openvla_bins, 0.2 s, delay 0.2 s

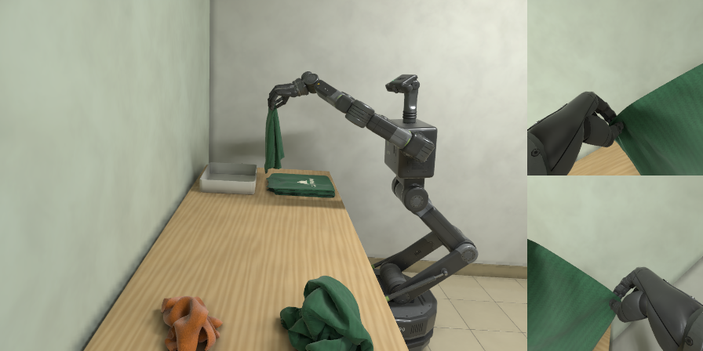R 59 -396 2142, -48 86 17, -88 -47 -10, 1, tips 14 45 122, 16 61 126, 4 60 126, -13 53 122, -27 55 110. L 50 -329 1922, -47 80 37, 88 47 10, 0, tips 20 -45 121, 16 -61 125, 4 -58 125, -12 -53 122, -28 -55 109. Base. Camera 678, 5 -96 -29

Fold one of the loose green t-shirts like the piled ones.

128 128 128 128 128 128 0 128 128 128 128 128 128 128 128 128 128 128 128 128 128 128 128 128 128 128 128 128 0 128 128 128 128 128 128 128 128 128 128 128 128 128 128 128 128 128 128
